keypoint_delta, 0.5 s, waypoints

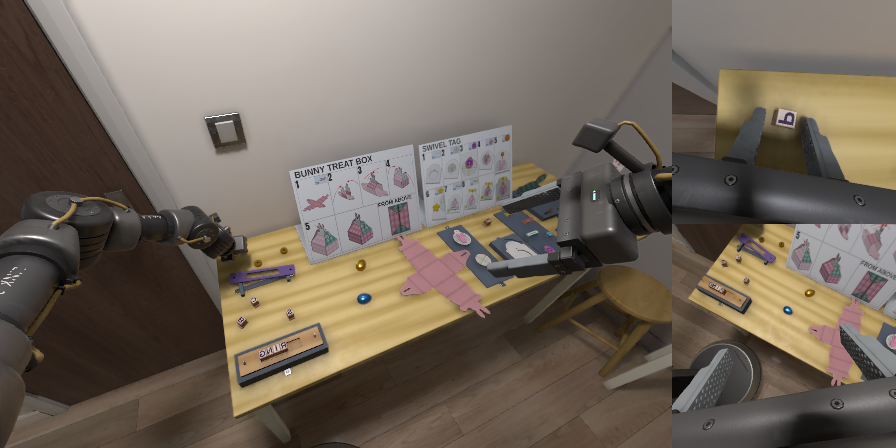R 240 278 259, -47 79 40, 48 -15 86, 110. L -336 700 581, -10 84 54, 98 0 19, 38. Base. Camera 723, 0 70 71, 100 0 0

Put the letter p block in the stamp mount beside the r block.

R500500500 L501496500476500496523500505 B500500500
